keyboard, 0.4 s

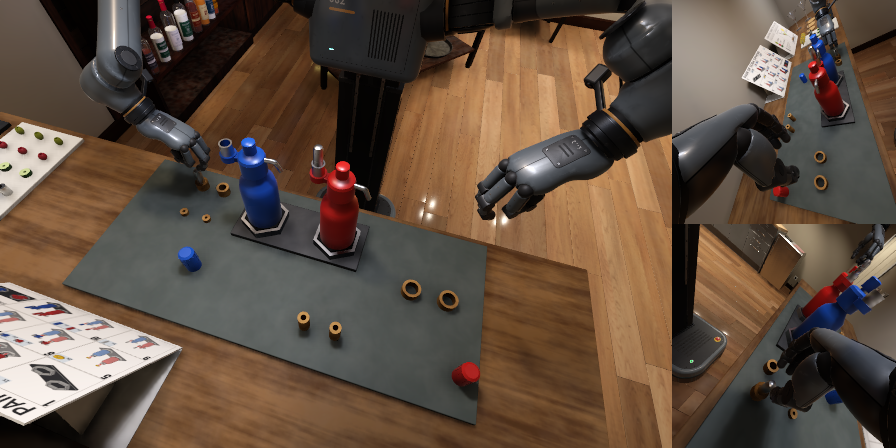R -318 595 569, 1 100 0, 95 -1 -30, 30, tips 17 24 124, 26 70 124, 6 70 125, -13 40 66. L 270 395 308, 0 100 0, 97 0 25, 38, tips 17 -20 123, 26 -74 125, 6 -74 125, -13 -40 67. Base. Camera 704, 3 83 55, 100 -4 0

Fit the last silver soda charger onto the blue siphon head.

R> a1 f6 w1 L> x1
